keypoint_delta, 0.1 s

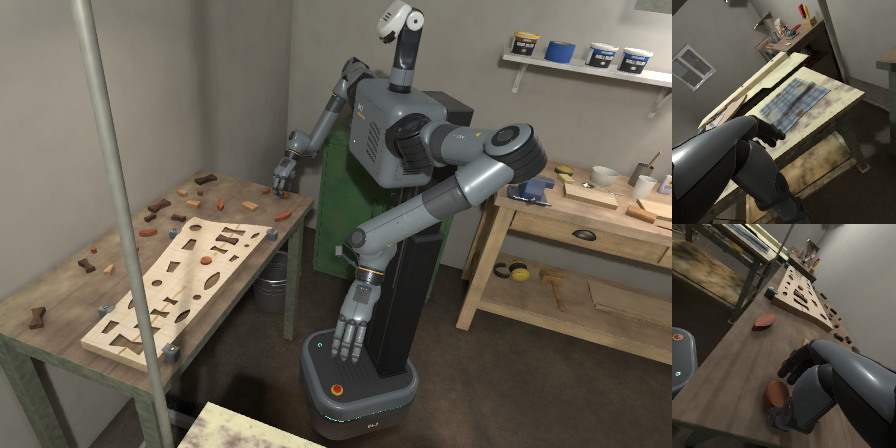R -123 855 1546, 1 100 0, -52 0 -85, 44, tips 16 16 124, 26 77 125, 6 77 125, -13 41 66. L 105 741 682, 0 100 0, 31 0 95, 96, tips 17 13 122, 29 -106 123, 6 -107 125, -18 -107 121. Base. Camera 1725, 6 54 84, 99 -11 0

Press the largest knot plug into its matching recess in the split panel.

R500508500498500496502500504t501505499i500497499m500498499r500500500 L500500500 B500500500
